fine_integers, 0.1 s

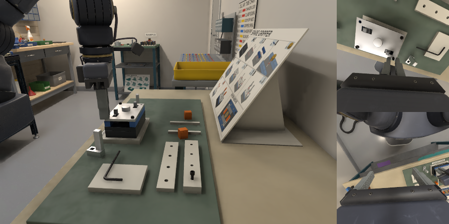R 273 -121 320, 0 0 -100, 0 100 0, 110. L 399 200 83, 0 0 -100, 46 -89 0, 12. Base. Camera 693 -208 266, -29 89 -36, 95 31 -1
27348,-12056,32010,0,-31394,20,11000,39867,20028,8331,30517,7432,-67,1226,0,0,0

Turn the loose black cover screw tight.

27350,-12085,32012,0,-31407,20,11000,40113,19710,8366,27468,15344,17,1226,-22,14,1
